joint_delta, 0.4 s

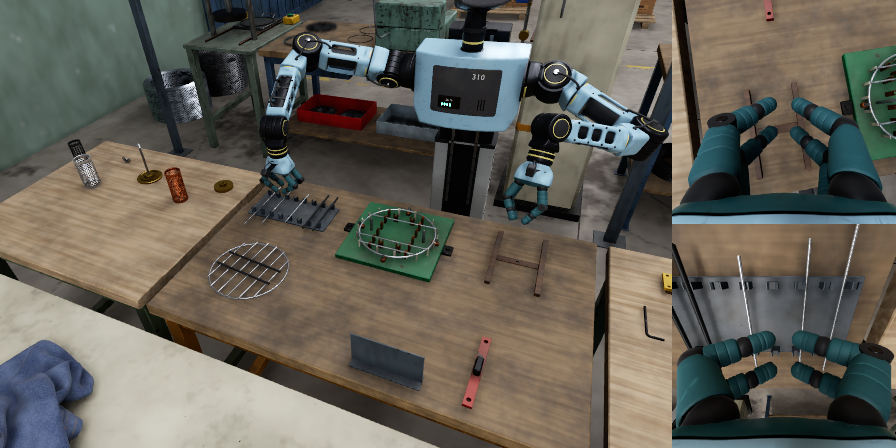R joints -38 110 15 93 106 -65 101, 438 -476 67, 1 0 -100, -4 -100 0, 14, tips 19 -15 109, 19 15 109, -19 15 109, -19 -15 109. L joints 49 62 -44 128 -121 84 -48, 491 213 165, 51 -12 -85, -22 -98 0, 14, tips 19 15 131, 19 -15 131, -19 -15 131, -19 15 131. Torso joints 707. Base. Camera 1482 167 871, -72 -32 -61, -37 93 -6

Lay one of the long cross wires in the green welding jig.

R462489499455505521452499t500500500i500499500m500499500r500499500 L500500500500499501500499t500500500i500500500m500500500r500499500 B500500500
